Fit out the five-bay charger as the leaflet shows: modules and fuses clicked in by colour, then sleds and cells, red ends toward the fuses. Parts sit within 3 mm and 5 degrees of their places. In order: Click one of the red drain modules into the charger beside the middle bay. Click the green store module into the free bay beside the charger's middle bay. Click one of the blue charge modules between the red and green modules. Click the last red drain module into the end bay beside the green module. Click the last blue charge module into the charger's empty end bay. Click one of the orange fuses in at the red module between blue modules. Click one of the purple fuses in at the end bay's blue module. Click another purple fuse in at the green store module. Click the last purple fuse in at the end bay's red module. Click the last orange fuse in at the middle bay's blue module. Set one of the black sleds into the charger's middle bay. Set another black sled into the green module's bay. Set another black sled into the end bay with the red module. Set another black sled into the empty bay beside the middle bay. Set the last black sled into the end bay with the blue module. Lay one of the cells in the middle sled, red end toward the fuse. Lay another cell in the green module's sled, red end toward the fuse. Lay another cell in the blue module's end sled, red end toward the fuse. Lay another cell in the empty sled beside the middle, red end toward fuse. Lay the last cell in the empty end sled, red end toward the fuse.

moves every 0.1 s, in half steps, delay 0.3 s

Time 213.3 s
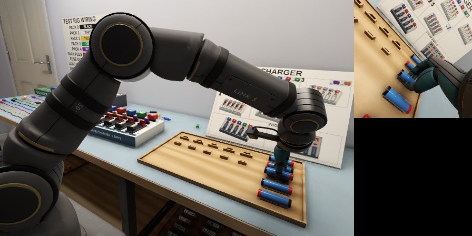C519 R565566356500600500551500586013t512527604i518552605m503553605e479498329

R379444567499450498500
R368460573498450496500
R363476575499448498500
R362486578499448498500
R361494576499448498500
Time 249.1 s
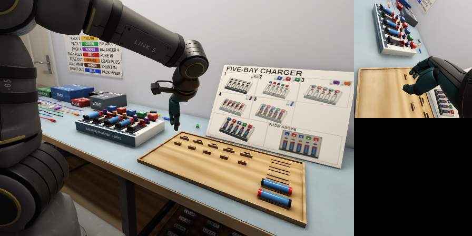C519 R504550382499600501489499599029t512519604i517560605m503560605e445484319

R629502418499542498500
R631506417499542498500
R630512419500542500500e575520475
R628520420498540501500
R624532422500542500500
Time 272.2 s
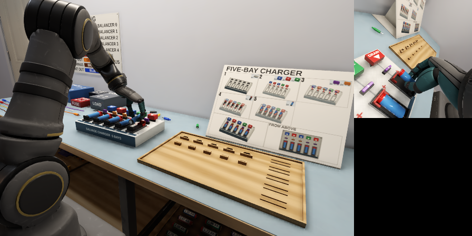C519 R465554414505599509589500455013t513526604i517552605m504552605e450491343

R499508494
R499506494
R499504494
R500506496498500501500
R502506499495500503500
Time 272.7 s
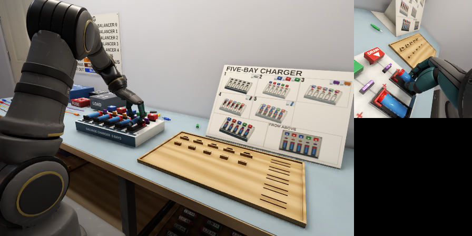C519 R465556413504600509589500454013t513526604i517552605m504552605e450491344

R503510501493500503500
R504514505489500505500
R504516505487500506500
R504516505487500506500
R503516505489500505500
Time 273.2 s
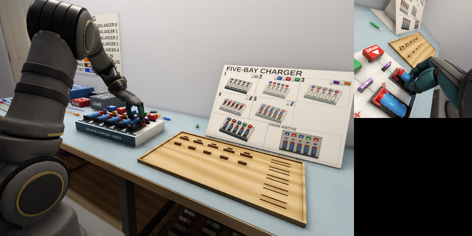C519 R465558413503600506589500454013t513526604i517552605m504552605e450492345

hold
hold
hold
hold
Rt500510497i500493498m500497499
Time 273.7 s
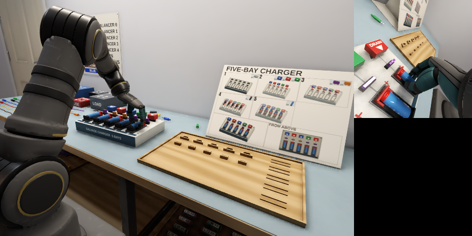C519 R465561414500600499589500454013t513526604i517552605m504552605e452494349

Rt500503499i500498499m500499499
Rt500499500i500501500m500501500
Rt500499500i500501500m500501500
Rt500498500i500502500m500502500
Rt500498500i500502500m500503500
Rt500494500i500506500m500506500
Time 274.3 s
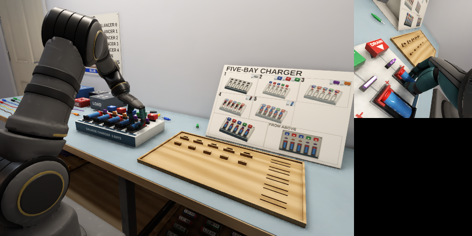C519 R465561414500600499589500454017t513524604i517554605m504554605e452494349

Rt500490500i500511500m500511500
hold
hold
hold
hold
hold
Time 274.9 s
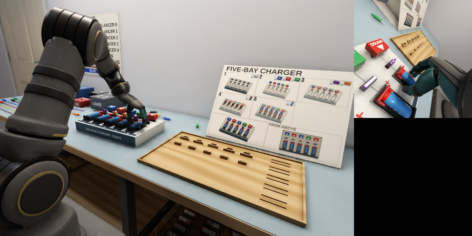C519 R465561414500600499589500454038t512514604i517564605m504565605e452494349

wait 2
R502498499
hold
R502492499
R502484499
R502468499
R502452499
R502432499
R501412497
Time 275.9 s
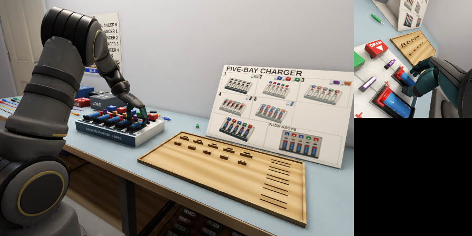C519 R465559414500600499589500454039t512514604i517565605m504566605e452494348

R498394486
R492382470
R485386445
R478396422
R472416400
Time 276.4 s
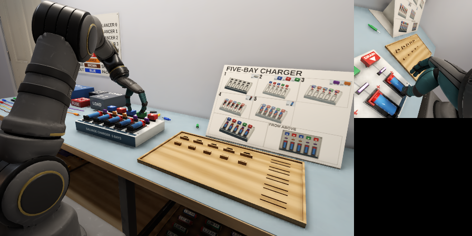C519 R465543412500600499589500454039t512514604i517565605m504566605e449491345

R468434389
R471450394
R476464409
R485478441
R493488468
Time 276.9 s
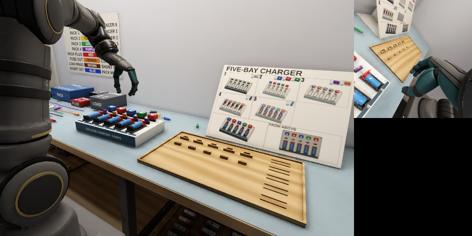C519 R459526395500600500589500454039t512514604i517565605m504566605e441485327

hold
hold
hold
hold
hold
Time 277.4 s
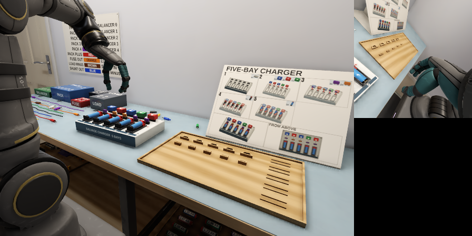C519 R457524387500600499589500454039t512513604i517565605m504566605e437484319

hold
hold
hold
hold
hold
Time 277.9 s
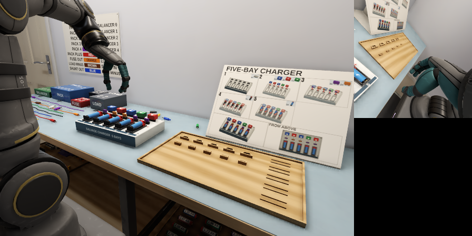C519 R457524387500600499589500454039t512514604i517565605m504566605e437484320

hold
hold
hold
hold
hold
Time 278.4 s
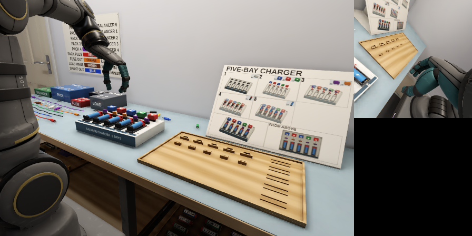C519 R457524387500600499589500454039t512514604i517565605m504566605e437484320

done
